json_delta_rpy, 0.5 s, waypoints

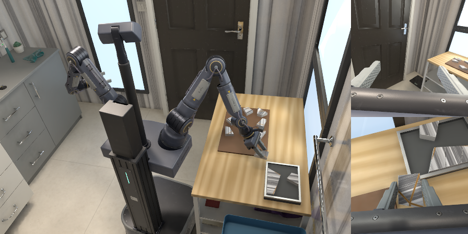R 165 -625 857, -1 -61 -79, -100 2 0, 45. L 275 414 1075, 83 -56 -7, -56 -83 2, 110. Base. Camera -982 -775 2060, 67 38 -64, 42 -90 -10

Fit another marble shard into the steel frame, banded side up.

{"right": {"position": {"x": -39.0, "y": -46.0, "z": 0.0}, "rotation": {"roll": -0.2, "pitch": 0.1, "yaw": -31.5}, "grip": 0.32}, "left": {"position": {"x": 0.3, "y": 0.1, "z": -0.1}}}
